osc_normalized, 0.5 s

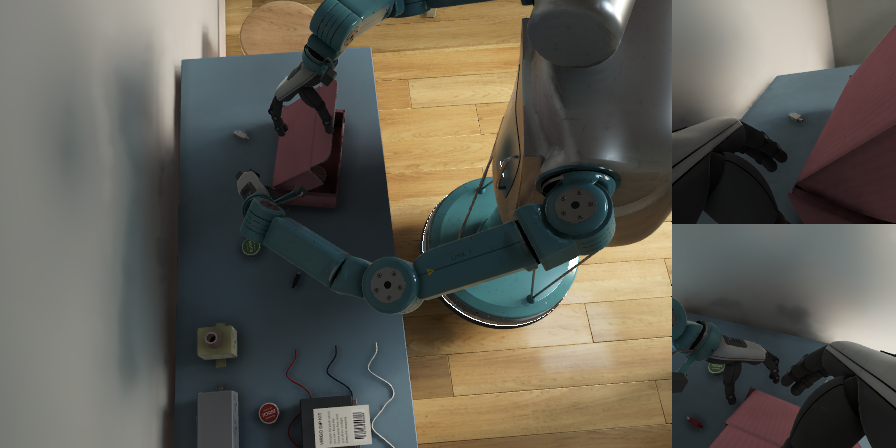R 559 30 239, -26 44 -86, 95 -6 -31, 84, tips 15 -3 124, 21 96 125, 4 96 125. L 642 95 58, -23 -30 -92, -79 62 0, 84, tips 15 3 125, 21 -96 126, 4 -96 125. Base. Camera 434 581 1221, 4 -34 -94, -99 -10 -1

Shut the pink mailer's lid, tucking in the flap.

[-0.032, 0.012, -0.066, 0.000, 0.000, 0.076, -0.93, 0.001, -0.044, -0.003, 0.001, 0.035, -0.002, 0.000, 0.046, 0.000, -0.037, 0.000, -0.005, 0.006, -0.002, 0.022, -0.74, 0.000, -0.022, 0.003, -0.001, 0.003, 0.003, 0.000, 0.000, 0.000, 0.000, 0.000, 0.000]
